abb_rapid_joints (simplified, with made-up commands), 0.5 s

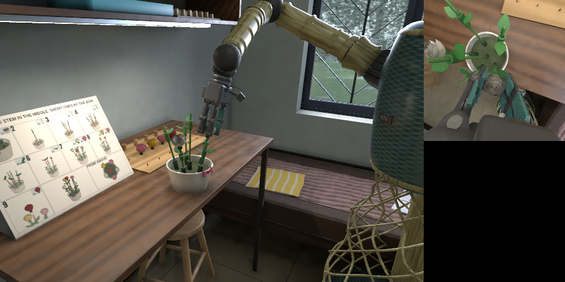R joints 123 37 54 112 -81 -56 104, 733 -100 186, 23 11 -97, -55 -80 -23, 37. Torso joints 613. Camera 839 855 493, -11 -93 -34, -99 11 2
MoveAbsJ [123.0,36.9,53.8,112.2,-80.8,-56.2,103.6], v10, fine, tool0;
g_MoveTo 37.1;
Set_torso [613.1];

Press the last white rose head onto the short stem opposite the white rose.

MoveAbsJ [122.7,36.7,53.4,112.0,-81.0,-55.5,103.6], v10, fine, tool0;
g_MoveTo 27.5;
